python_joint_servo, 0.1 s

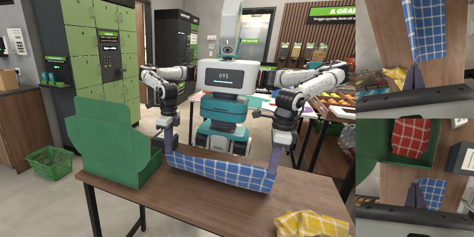R joints 95 24 -98 76 96 -86 -39, 538 -126 128, -1 0 -100, -100 -2 1, 2. L joints 110 42 -118 82 107 -79 126, 530 280 148, -2 0 -100, -100 -2 2, 2. Torso joints 403. Base. Camera 1186 205 558, -85 -38 -36, -42 91 2
right.servo_j([1.650, 0.420, -1.702, 1.335, 1.672, -1.497, -0.683])
right.gripper.move(0.002)
left.servo_j([1.916, 0.728, -2.053, 1.433, 1.875, -1.385, 2.203])
left.gripper.move(0.002)
torso.move(0.403)
base.move(0.000, 0.000, 0.000)

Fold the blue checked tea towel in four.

right.servo_j([1.628, 0.395, -1.704, 1.271, 1.655, -1.481, -0.720])
right.gripper.move(0.000)
left.servo_j([1.884, 0.702, -2.050, 1.383, 1.859, -1.362, 2.184])
left.gripper.move(0.004)
